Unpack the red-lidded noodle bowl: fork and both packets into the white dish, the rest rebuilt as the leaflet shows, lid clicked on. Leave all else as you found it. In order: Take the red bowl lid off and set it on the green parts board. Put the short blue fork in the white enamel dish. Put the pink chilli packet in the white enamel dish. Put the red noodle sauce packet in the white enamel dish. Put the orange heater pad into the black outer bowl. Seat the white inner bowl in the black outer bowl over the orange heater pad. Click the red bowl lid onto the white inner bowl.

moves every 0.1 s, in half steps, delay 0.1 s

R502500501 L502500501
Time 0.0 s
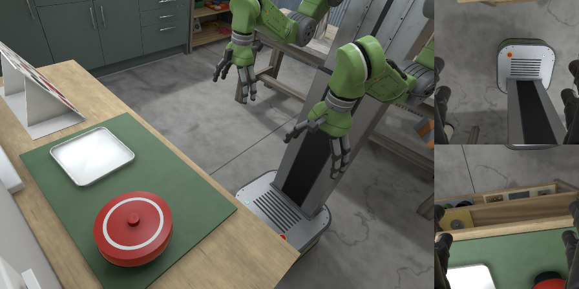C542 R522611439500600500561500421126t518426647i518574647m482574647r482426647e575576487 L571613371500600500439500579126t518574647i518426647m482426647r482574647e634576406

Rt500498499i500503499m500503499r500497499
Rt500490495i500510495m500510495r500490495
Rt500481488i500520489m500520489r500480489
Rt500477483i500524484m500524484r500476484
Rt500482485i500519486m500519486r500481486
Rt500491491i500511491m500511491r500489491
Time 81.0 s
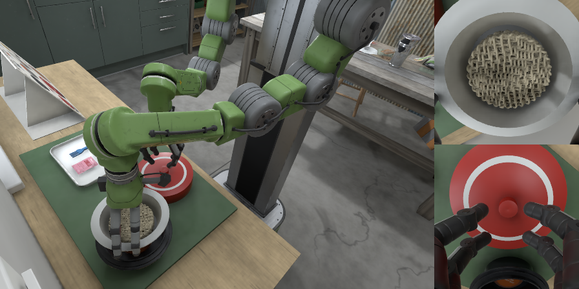C542 R471646387500600500598500482036t519474646i518526647m482526647r482474647e497610455 L461640334500600500514500401126t518588637i518414639m482416639r482590637e527586375

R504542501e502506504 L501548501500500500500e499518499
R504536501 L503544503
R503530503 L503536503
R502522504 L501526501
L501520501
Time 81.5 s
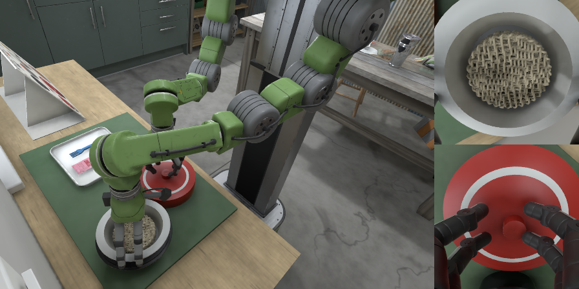C542 R472656387500600500598500482036t519474646i518526647m482526646r482474647e498613457 L462652334500600500514500401126t518588637i518414639m482416639r482590637e527591375

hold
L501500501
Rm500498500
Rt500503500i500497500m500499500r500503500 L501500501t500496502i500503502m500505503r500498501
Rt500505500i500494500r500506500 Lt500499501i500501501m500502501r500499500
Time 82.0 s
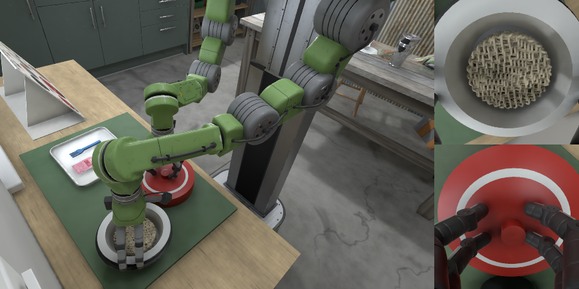C542 R472657387500600500598500482036t519474646i518526647m482527647r482474647e498613458 L462655334500600500514500401126t518588637i518414639m482416639r482590637e527592375

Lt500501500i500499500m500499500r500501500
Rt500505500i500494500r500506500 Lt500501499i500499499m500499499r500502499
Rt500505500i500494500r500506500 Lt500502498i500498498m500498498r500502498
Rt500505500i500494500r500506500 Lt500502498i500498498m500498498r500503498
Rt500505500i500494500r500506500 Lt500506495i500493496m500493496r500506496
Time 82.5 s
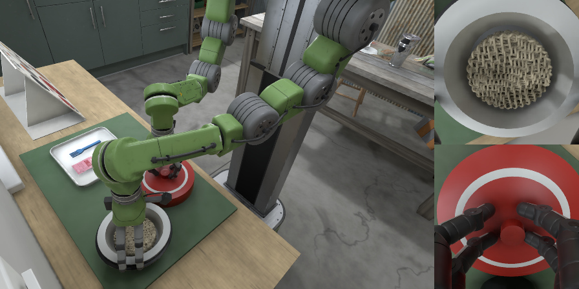C542 R472658387500600500598500482019t519482646i518517647m482527647r482482647e498613458 L461655334500600500514500401126t518591635i518412637m482413638r482592635e527592375

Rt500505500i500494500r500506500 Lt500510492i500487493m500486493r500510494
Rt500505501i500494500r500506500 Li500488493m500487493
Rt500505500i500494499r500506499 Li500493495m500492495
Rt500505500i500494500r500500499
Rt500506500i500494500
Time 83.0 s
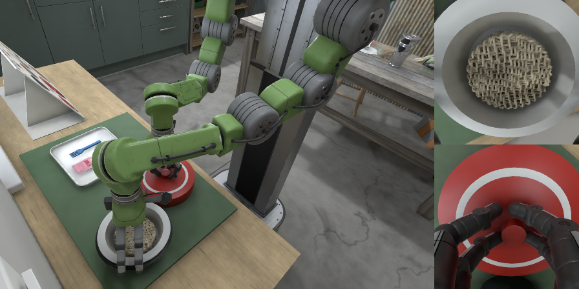C542 R472658387500600500598500482003t519490647i518509647m482528647r482489647e498613458 L461655334500600500514500401126t518601627i518398629m482399630r482602629e527592375

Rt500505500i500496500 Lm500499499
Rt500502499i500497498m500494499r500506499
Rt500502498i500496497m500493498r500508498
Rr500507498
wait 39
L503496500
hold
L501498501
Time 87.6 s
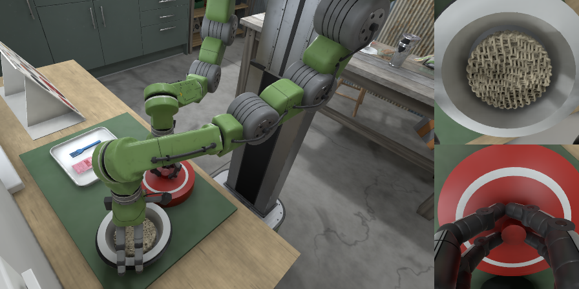C542 R472658387500600500598500482000t519493646i518506646m482526647r482489647e498613458 L462655334500600500514500401126t518601627i518398629m482398629r482602629e527592375

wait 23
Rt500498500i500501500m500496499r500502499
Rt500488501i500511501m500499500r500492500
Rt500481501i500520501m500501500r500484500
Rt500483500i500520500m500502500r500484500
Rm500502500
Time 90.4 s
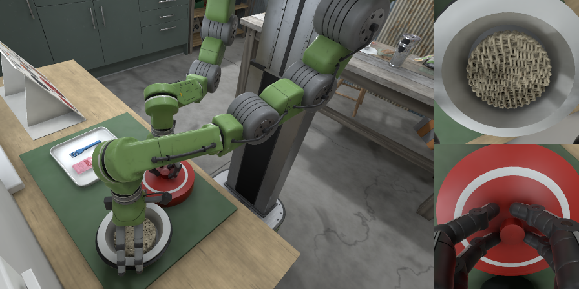C542 R472658387500600500598500482017t519482647i518515647m482526647r482483647e498613458 L462655334500600500514500401126t518601627i518398629m482398629r482602629e527592375

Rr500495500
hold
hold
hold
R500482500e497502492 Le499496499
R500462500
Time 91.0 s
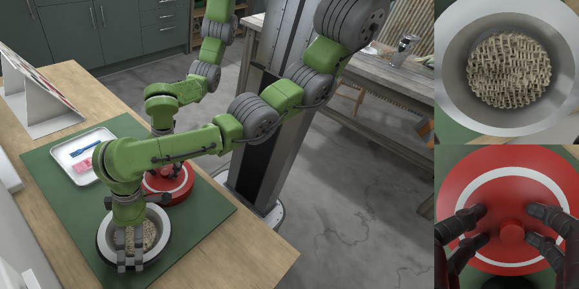C542 R472658387500600500598500482039t519472647i518528646m482528647r482472647e498613458 L462655334500600500514500401126t518601627i518398629m482398629r482602629e527592375

R501448499
R504446498
R510458490e497464486 Le499502499
R511474483e495468482
R508486486e497480486 Le499498499
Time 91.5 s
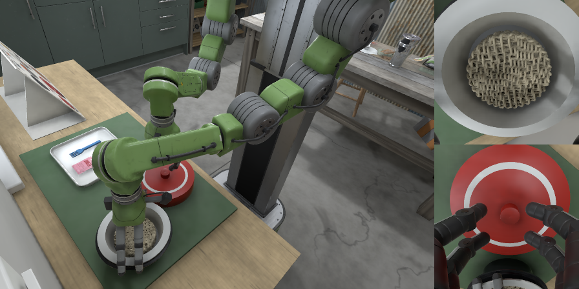C542 R472646386500600499598500482040t519472647i518528646m482528647r482472647e498608455 L462655334500600500514500401126t518601627i518398629m482398629r482602629e527592375

hold
hold
hold
hold
hold
R500520503 Le497506497
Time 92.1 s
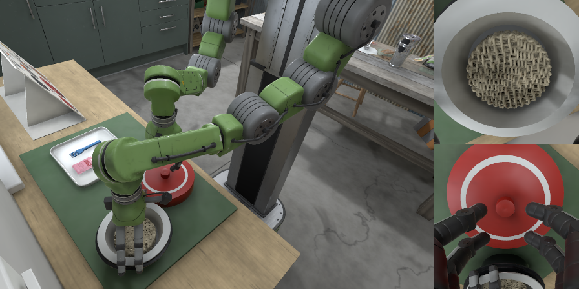C542 R473645384500600500598500482040t519472647i518528646m482528647r482472647e498606454 L462655334500600500514500401126t518601627i518398629m482398629r482602629e527592375

R500540503e500520503
R500544503e502516507
R500536503500500500500
R500536503
R501530501
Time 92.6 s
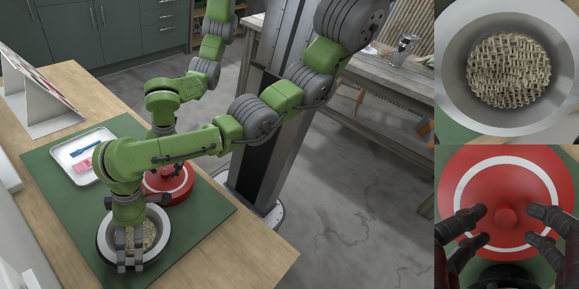C542 R473653385500600500598500482040t519472647i518528646m482528647r482472647e498610455 L461655334500600500514500401126t518601627i518398629m482398629r482602629e527593375

R501520501
hold
hold
Rt500503500i500498500m500497500r500503500
Rt500505500i500496500m500495500r500505500
Rt500505500i500496500m500495500r500505500
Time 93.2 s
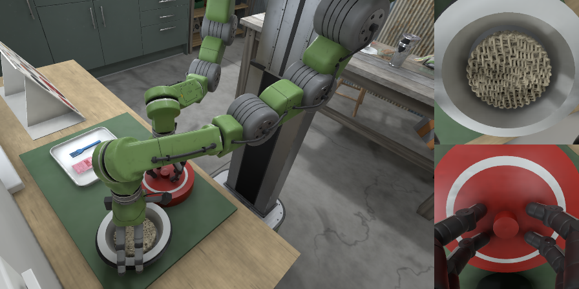C542 R473658385500600500598500482039t519473647i518528646m482528647r482472647e498611456 L462655334500600500514500401126t518601627i518398629m482398629r482602629e527593375

Rt500505500i500496500m500495500r500505500
Rt500505500i500496500m500495500r500505500
Rt500505500i500496500m500495500r500505500
Rt500505500i500496500m500495500r500505500
Rt500505500i500496500m500495500r500505500
